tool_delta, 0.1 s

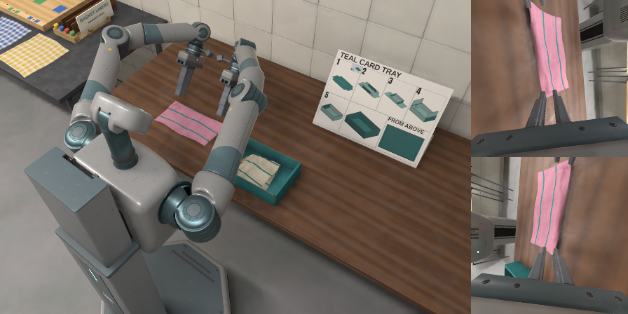R -99 1200 1232, -37 77 -52, 45 64 63, 18. L -273 1200 1357, -37 77 -53, -44 -64 -62, 18. Base. Camera 1257, -3 77 64, 100 4 0

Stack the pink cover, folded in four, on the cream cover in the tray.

R500500499500499499512 L500500499501500500512 B500500500
